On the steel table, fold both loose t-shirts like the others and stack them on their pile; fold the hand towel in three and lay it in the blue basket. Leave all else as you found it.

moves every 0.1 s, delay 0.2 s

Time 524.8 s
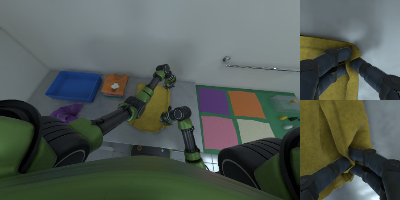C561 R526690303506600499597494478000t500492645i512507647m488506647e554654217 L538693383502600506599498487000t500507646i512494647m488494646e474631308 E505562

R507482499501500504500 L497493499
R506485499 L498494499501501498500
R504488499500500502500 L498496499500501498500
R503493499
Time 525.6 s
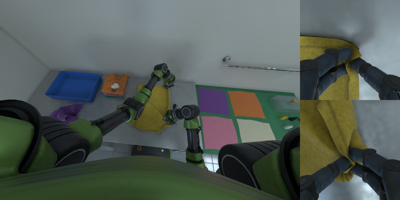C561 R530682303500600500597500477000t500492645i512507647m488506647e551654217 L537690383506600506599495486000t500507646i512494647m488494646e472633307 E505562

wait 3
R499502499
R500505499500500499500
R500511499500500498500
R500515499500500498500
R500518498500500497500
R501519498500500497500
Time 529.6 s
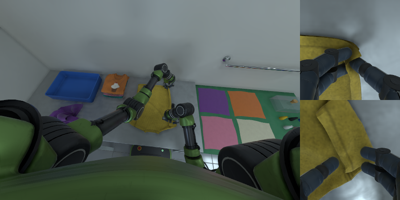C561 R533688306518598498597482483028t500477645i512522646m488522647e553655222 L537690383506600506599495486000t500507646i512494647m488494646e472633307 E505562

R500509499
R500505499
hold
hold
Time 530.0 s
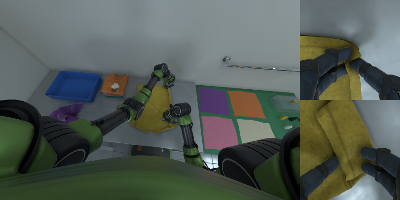C561 R533692306520598497597479486028t500477645i512522646m488522647e553655223 L537690383506600506599495486000t500507646i512494647m488494646e472633307 E505562

hold
R497500500500500497500t500505500i500496500m500495500
R495500500500500495500
R493500500500500493500i500495500m500495500
R493500500499500493500t500504500i500495500m500495500
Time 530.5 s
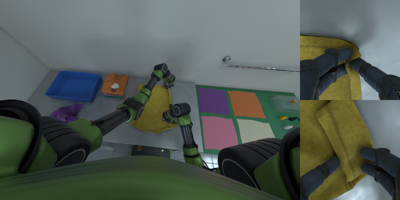C561 R533692306523597497596477486022t500480645i512520646m488519647e553655223 L537690383506600506599495486000t500507646i512494647m488494646e472633307 E505562

R493500500499500493500t500504500i500495500m500495500
R494500500499500493500t500504500i500495500m500495500
R493501500500500493500t500504500i500495500m500495500
R494501500500500493500t500504500i500495500m500495500
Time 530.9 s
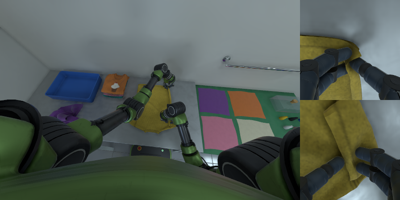C561 R531692306531595496594469486012t500485645i512514646m488513647e554656226 L537690383506600506599495486000t500507646i512494647m488494646e472633307 E505562

R495501499500500495500t500504500i500495500m500495500
Rt500504501i500495500m500494500
Rt500504501i500495500m500494500
Rt500505500i500495500m500494499
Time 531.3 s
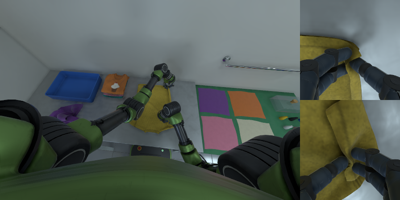C561 R530692307537593495592463486003t500489645i512509647m488509647e555656228 L537690383506600506599495486000t500507646i512494647m488494646e472633307 E505562

Rt500506500i500494500m500493499
Rt500507499i500493499
Rt500505498i500494498m500495498
Rt500512494i500488495m500489495
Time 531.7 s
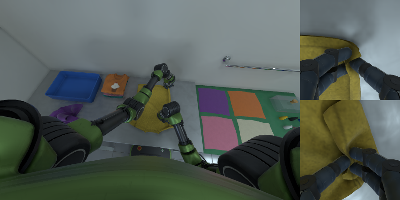C561 R530692307537593495592463486000t500492647i512507649m488505648e555656229 L537690383506600506599495486000t500507646i512494647m488494646e472633307 E505562

Rt500517491i500484493m500485493
Rt500519490i500484492m500484492
Rt500518491
Rm500485493
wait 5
R501497500
R503495501500500502500 L499499499
R506490502501501504500 L498498500
R508485503503501506500 L497498500500500499500
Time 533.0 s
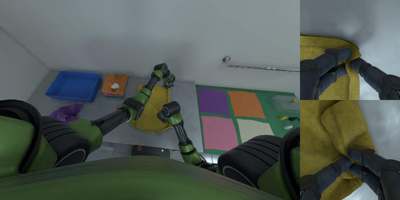C561 R530692307537593495592463486000t500493646i512506648m488505648e554656229 L537690383506600506599495486000t500507646i512494647m488494646e472633307 E505562

R510479504504502507500 L497498500
R509475504504502508500 L496498499500500498500
R506473505504502508500 L496497499500500498500
R502472505504502507500 L496497500500500498500
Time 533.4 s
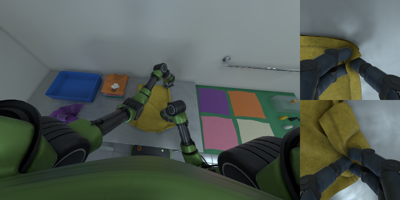C561 R533686308529596498594471483000t500493646i512506648m488504648e553656227 L536690383507600506599494486000t500507646i512494647m488494646e471633307 E505562

R497472505504502505500 L496497500500500498500
R494472505504502504500 L496497500500500498500
R491474505504502503500
R490477504504501503500 L497498500500500499500
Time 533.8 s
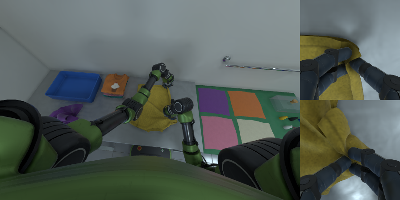C561 R533676310522598503596479480000t500493646i512506648m488504648e552656229 L535689383510599506599491487000t500507646i512494647m488494646e470634307 E505562

R491483503503501502500 L498498499500500499500
R494489502502501502500 L498498499
R496494501
hold
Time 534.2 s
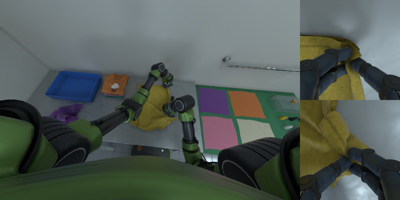C561 R530670312519598506596483478000t500493646i512506648m488504648e552657232 L534689383511599506599490487000t500507646i512494647m488494646e469635306 E505562

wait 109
Rt500516492i500486494m500487494
Rt500513494i500489495m500489495
Rt500510495i500491496m500491496
Rt500509497i500492497m500492497
Rt500508497i500493497m500493497
Rt500507497i500494497m500494497
Rt500506498m500494498
Ri500494498
Rt500505498m500495498
hold
Ri500495498
hold
R500500499t500508497i500492497m500493497
R501502498499500499500t500513494i500488495m500489495
R503506496499499499500t500518490i500485492m500485492
R505511495498499498500i500485492
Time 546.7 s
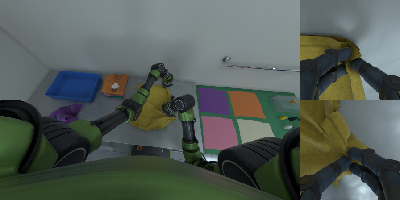C561 R530670312518598506596484477000t500493647i512506648m488505648e552657232 L534689383511599506599490487000t500507646i512494647m488494646e469635306 E505562

R507517493497499497500
R508521492497498496500t500518491
R508524491496498496500
R507525491496498496500
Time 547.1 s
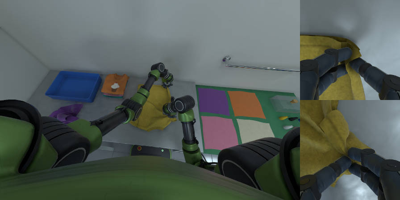C561 R532674310521598504596480479000t500493646i512506648m488504648e552656229 L534689383511599506599490487000t500507646i512494647m488494646e469635306 E505562

R506525492496498495500
R505525492496498494500
R504524492496498493500
R503522492497498493500
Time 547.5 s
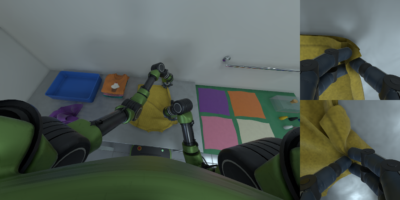C561 R534683308526597499595474482000t500493646i512506648m488504648e553656226 L534689383511599506599490487000t500507646i512494647m488494646e469635306 E505562

R502517494498498495500
R501512495498499496500
R500507497
hold
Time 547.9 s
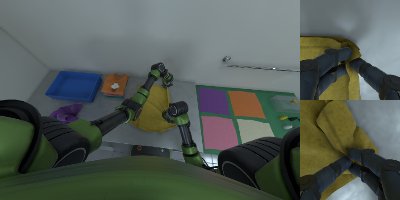C561 R536690305533594496593467486000t500493646i512506648m488504648e554656225 L534689383511599506599490487000t500507646i512494647m488494646e469635306 E505562

hold
hold
R501499499t500517491m500486493
R503499499t500510494i500493495m500493495
R504498498t500495498i500506498m500507498
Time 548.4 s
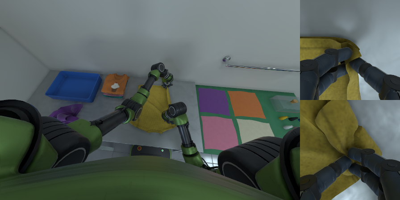C561 R536691305534594495593466486000t500493646i512506648m488504648e554656225 L534689383511599506599490487000t500507646i512494647m488494646e469635306 E505562

R505498498t500485499i500515499m500516499
R505497498t500483501i500516500m500518500
R505498499m500513501
R504498499t500495500i500505500m500506500
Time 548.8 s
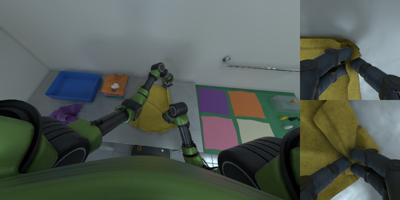C561 R537691305534594495593466486005t500488644i512511646m488510646e554655224 L534689383511599506599490487000t500507646i512494647m488494646e469635306 E505562

R503498499t500499500m500501500
hold
hold
hold
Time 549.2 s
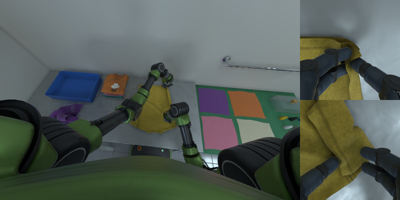C561 R539690305534594495593466486028t500476645i512522646m488522646e554655224 L534689383511599506599490487000t500507646i512494647m488494646e469635306 E505562

hold
R500499499500499501500t500496500i500504500m500504500
R501497499500498502500
R502495499500497504500t500497500
R503493499501497506500
R505492499501496508500
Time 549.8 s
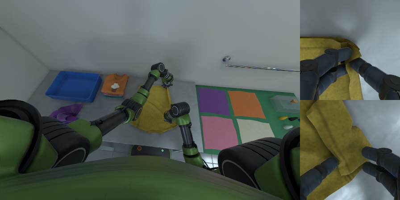C561 R539690304533594496594467487035t500473646i512525646m488525647e553655223 L534689383511599506599490487000t500507646i512494647m488494646e469635306 E505562

R507492499501495510500
R509494499500494512500
R511496499500494513500
R514499499500494513500
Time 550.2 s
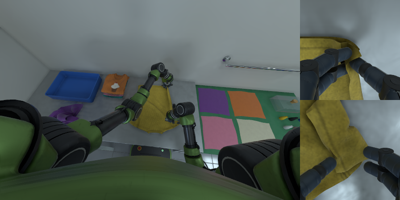C561 R541687304523597498597477492036t500473646i512526646m488526647e551655222 L534689383511599506599490487000t500507646i512494647m488494646e469635306 E505562

R516502499500495513500
R514504500500496513500
R510507500500497512500
R506511499500498509500
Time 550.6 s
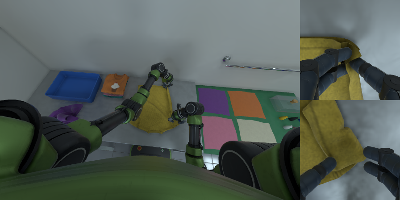C561 R545687304507600500600493498036t500473646i512526646m488526647e547655223 L534689383511599506599490487000t500507646i512494647m488494646e469635306 E505562

R503515499500499506500
R501514499500499504500
R500511499
R500506499
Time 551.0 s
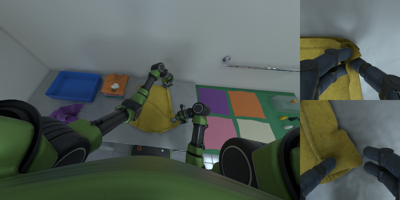C561 R547691304496600500600504501036t500473646i512526646m488526647e545655223 L534689383511599506599490487000t500507646i512494647m488494646e469635306 E505562

hold
hold
R498501499500501500500t500504500i500496500m500496500
R497501499500502499500t500505500m500495500
R496501499500503499500t500505500i500496500
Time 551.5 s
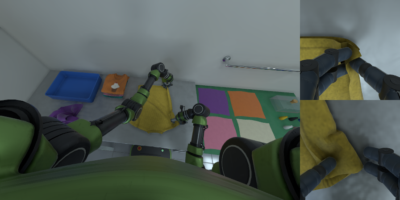C561 R547693304495600500600505501036t500473645i512526646m488526646e545655223 L534689383511599506599490487000t500507646i512494647m488494646e469635307 E505562

R495501499500503498500t500505500i500496500m500495500
R495501499500503498500t500505500i500496500m500495500
R495501500500503498500t500504500i500496500m500495500
R495501500500504498500t500504500i500496500m500495500
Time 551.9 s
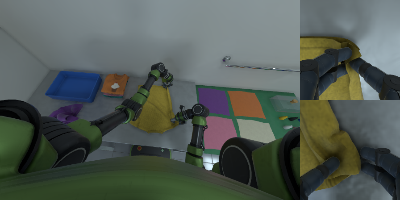C561 R546693304495600500600505499026t500478645i512521646m488521646e545655222 L534689383511599506599490487000t500507646i512494647m488494646e469635307 E505562

R494501499t500504500i500496500m500495500
R495501499500503498500t500503501i500496500m500495500
R496501499500503498500t500503501i500496500m500495500
R497501499t500503501i500495500m500495500
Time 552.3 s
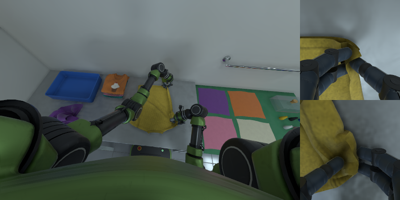C561 R544693305497600500600503495013t500485644i512516646m488514647e546655221 L534689384511599506599490487000t500507646i512494647m488494646e469635307 E505562

Rt500503501i500495500m500495500
Rt500504501i500495500m500495500
Rt500504500i500495500m500494500
Rt500499500i500495500m500494500
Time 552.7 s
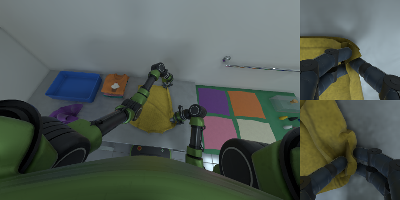C561 R544693305498600500600502493004t500489645i512511647m488509647e546655220 L534689384511599506599490487000t500507646i512494647m488494646e469635307 E505562

Rt500499500i500494500m500493499
Ri500493500m500493499
Ri500493499
Rt500503499i500495498m500495498
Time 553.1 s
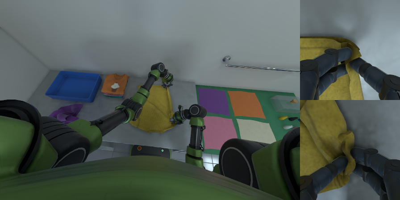C561 R544693305498600500600502493001t500489645i512508648m488506648e546655220 L534689384511599506599490487000t500507646i512494647m488494646e469635307 E505562

Rt500509496i500492495m500490495
Rt500515494i500488494m500486493
R499501499t500516493i500486494m500485493
R499500499
R497497499500501499500i500487494
R495493499501502498500 L499500499500499499500
R492489499501503496500 L499500499500498499500
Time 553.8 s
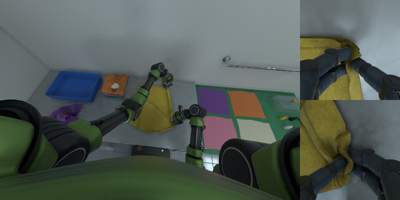C561 R544693305498600500600502492000t500489645i512505647m488504648e546655220 L534689384511599506599490487000t500507646i512494647m488494646e469635307 E505562

R490485498501504495500 L498499499500497499500
R486484499501504494500
R482484499502503493500 L498499500500497499500
R477486499502502493500 L498500500500497499500
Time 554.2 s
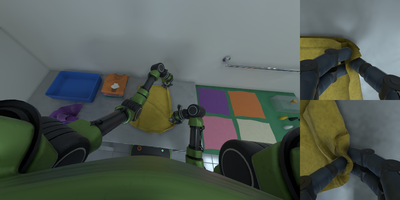C561 R541689305503600501599497489000t500489645i512505647m488504648e548654219 L534689383512599506599489489000t500507646i512494647m488494646e469635306 E505562

R474488499502502492500 L497500500500497499500
R472492499501502493500 L496499500500497499500
R471495500501501493500 L494499500500498498500
R471499500500500494500 L492500500500499496500
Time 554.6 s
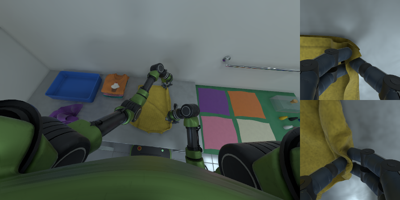C561 R535685305511599502598490486000t500489645i512505647m488504648e551654219 L533689384512599506599488492000t500507646i512494647m488494646e468636305 E505562

R471503500500499494500 L488502500500500496500
R472506499500499495500 L486503499500501496500
R473507499500500495500 L484503500500501496500
R476508499500500496500 L485503500500500496500
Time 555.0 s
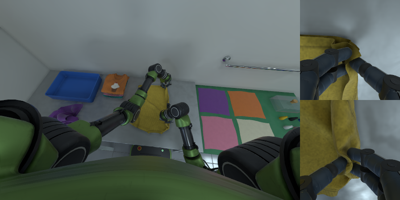C561 R524685305520598502597480486000t500489645i512505647m488504648e556655225 L531689384516599506599484493000t500507646i512494647m488494646e465638304 E505562

R480508500500500497500 L487503500500500497500
R484508500500499498500 L489502500500500498500
R489506499 L492500500
R494504499 L495500499
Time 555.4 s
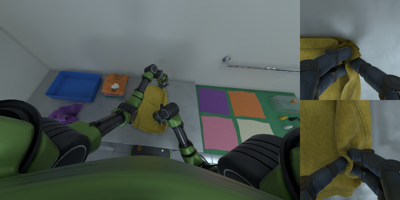C561 R517688306525597502596476486000t500489645i512505647m488504648e556656229 L526691384520598506598480493000t500507646i512494647m488494646e462640303 E505562

R497501499500500500500
hold
hold
hold
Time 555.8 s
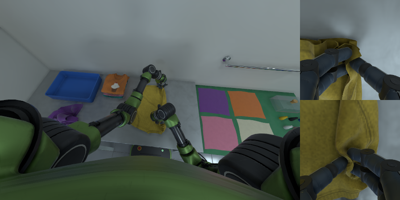C561 R515689305526597502596475487000t500489645i512505647m488504648e556656230 L524691384521598506598480493000t500507646i512494647m488494646e462640303 E505562

L500499499
L503498499500500499500
L507496499500500498500
L513493499500500497500
L518492499500500496500
L521492500500501494500
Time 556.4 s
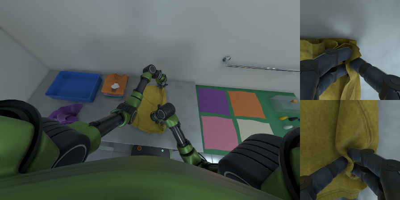C561 R515689305526597502596475487000t500489645i512505647m488504648e556656230 L526690384522597506597478493000t500507646i512494647m488494646e462640303 E505562

L521495500500501493500
L520497499500501491500
L518498499500500491500
L514499499500500492500
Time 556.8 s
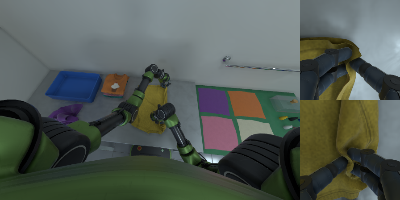C561 R514689305526597502596475487000t500489645i512505647m488504648e556656230 L533688384528596505596472492000t500507646i512494647m488494646e464638304 E505562

L510499499500500494500
L505499499
L502499499500500498500
hold
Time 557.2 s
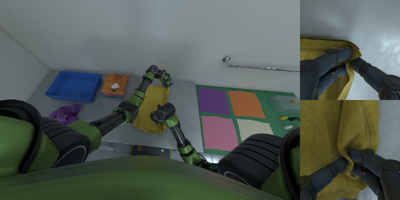C561 R515689305526597502596475487000t500489645i512505647m488504648e556656230 L538688384537593505593464492000t500507646i512494647m488494646e464638305 E505562

hold
hold
L496498499
L493498499500500501500
L488497499500500502500
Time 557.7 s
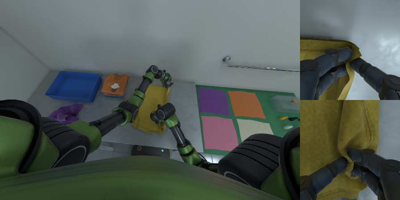C561 R515689305526597502596475487000t500489645i512505647m488504648e556656230 L538688384538593504592463492000t500507646i512494647m488494646e464638305 E505562

L485497499
L485496499500500502500
L488497499500500502500
L493498499
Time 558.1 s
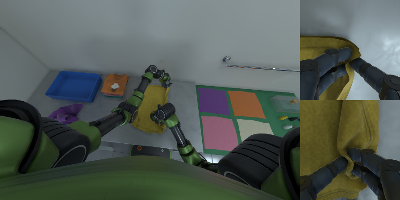C561 R514689305526597502596475487000t500489645i512505647m488504648e556656230 L535687384536593505593464492000t500507646i512494647m488494646e463639304 E505562

hold
hold
hold
R499500499i500488494m500486493 L497500499500500503500t500483491i500513494m500512495
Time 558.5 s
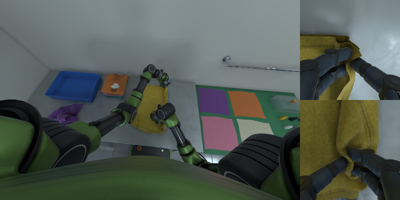C561 R515689305526597502596475487000t500489645i512505647m488504648e556656230 L532687384535594504594466492000t500507646i512494647m488494646e462639303 E505562

R497500499500500501500t500508495i500495496m500494495 L494501499500499506500t500492495i500505497m500503498
R495500500500500502500t500495499i500509499m500509498 L492501498501499509500t500511498i500488499m500488500
R493500500500500503500t500486501i500518500m500518499 L491502498501499510500t500523499i500480499m500479500
R493500500500500504500t500485501i500519500m500520500 L490503499501500511500t500525500i500476500m500476501
R492500499500500504500t500489501i500513500m500514500 L489504500500500512500t500516501m500484501
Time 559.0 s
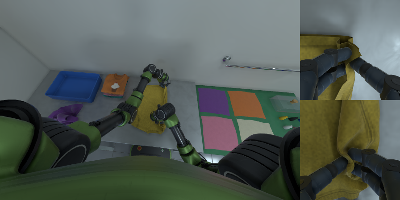C561 R514689306524597502596476487004t500487644i512509646m488508646e556656230 L530687384528596505596473493005t500512645i512490646m488489646e463639303 E505562

R492500500500500504500t500496500i500505500m500506500 L487504500500499512500t500506500i500492500m500493500
R491500500501500504500 L485505499500499512500
R490499500501500504500 L483504499501499511500
R489499500500500505500 L482503499501499510500
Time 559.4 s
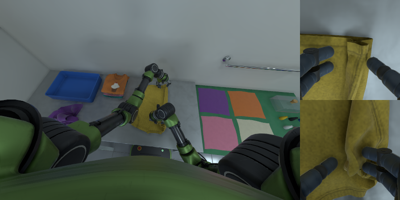C561 R511689306520598502597481487032t500475645i512524646m488524646e556656230 L526689384515599506599486493045t500532645i512470646m488470647e464639304 E505562

R488499500500500505500 L482502499501499508500
R488500500500500505500 L482501500500500507500
R488500500500500505500 L483500500500500506500
R489500501500500505500 L483498500500500506500
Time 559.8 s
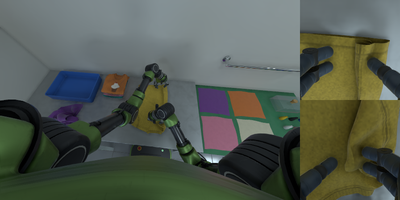C561 R507689306514599502598486487032t500475645i512524646m488524646e556656230 L520690384503600507600497494045t500532645i512470646m488470647e464639303 E505562

R490499501501500505500 L484498500500499505500
R492497501501500505500 L485497500500500504500
R494492501501500504500 L488494500
R496487501502501504500 L491491499
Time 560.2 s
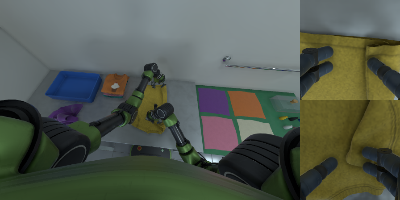C561 R503689307509600503599492487032t500475645i512524646m488524646e556656230 L514690385497600507600504495045t500532645i512470646m488470647e463639303 E505562

R497484501 L493486499
R499486501501501502500 L495484499
R499491501 L497487500
R500495500
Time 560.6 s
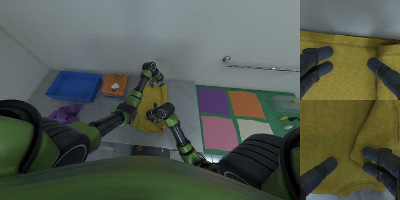C561 R502685308505600504599496486032t500475645i512524646m488524646e555656231 L511687385496600507600505494045t500532645i512470646m488470647e462640303 E505562

hold
L500498499
hold
hold
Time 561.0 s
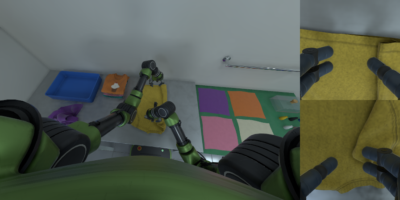C561 R502683308504600505599497485032t500475645i512524646m488524646e555656231 L510685385496600507600505494045t500532645i512470646m488470647e462640303 E505562

Rt500501500i500499500m500499500 L498499498t500495500i500505500m500505500
R501499500501500501500t500506498i500495499m500495499 L496498498
R502498501t500502500i500498500m500499500 L492495498501499500500t500495500m500505500
R504497501501501502500t500507498i500495499m500495499 L489493496501499499500t500496500i500504500m500504500
